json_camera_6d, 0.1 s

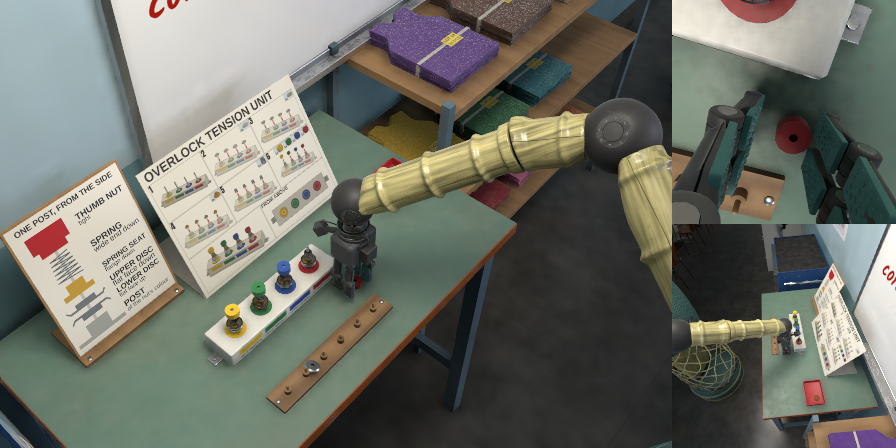R 35 112 1584, 1 66 75, 66 -56 49, 42. Camera 1291, -1 -67 -75
{"arm": {"position": [0.035, 0.112, 1.584], "rotation": [-0.748, -0.493, 0.445, 0.664, -0.562, 0.494], "gripper": 0.042}}

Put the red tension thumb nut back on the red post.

{"arm": {"position": [0.035, 0.118, 1.591], "rotation": [-0.747, -0.496, 0.442, 0.665, -0.562, 0.493], "gripper": 0.042}}
